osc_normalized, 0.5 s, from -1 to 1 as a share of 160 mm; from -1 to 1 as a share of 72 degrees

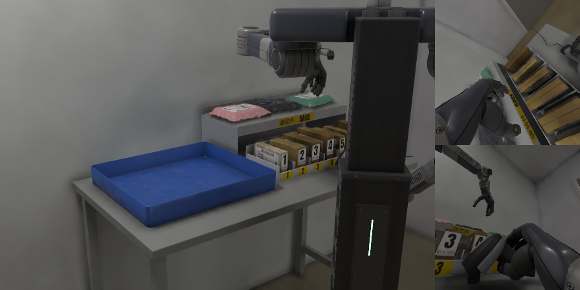R 498 -40 862, 73 66 -21, 41 -17 90, 37, tips 15 17 124, 20 69 125, 4 70 125, -13 69 122, -28 67 109. L 637 145 1077, -1 36 -93, -73 64 25, 74, tips 15 -3 125, 21 -91 126, 4 -91 125, -13 -91 121, -27 -91 108. Base. Camera -1307 194 1461, 94 16 -30, 16 -99 -1

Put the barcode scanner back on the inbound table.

[0.010, 0.003, -0.018, -0.001, 0.000, 0.007, 0.54, 0.000, 0.000, 0.000, 0.000, 0.000, 0.000, 0.000, 0.000, 0.000, 0.000, 0.000, 0.000, 0.000, 0.000, 0.000, 0.000, 0.000, 0.000, 0.000, 0.000, 0.000, -0.53, 0.000, 0.000, 0.000, 0.000, 0.000, 0.000, 0.000, 0.000, 0.000, 0.000, 0.000, 0.000, 0.000, 0.000, 0.000, 0.000, 0.000, 0.000]
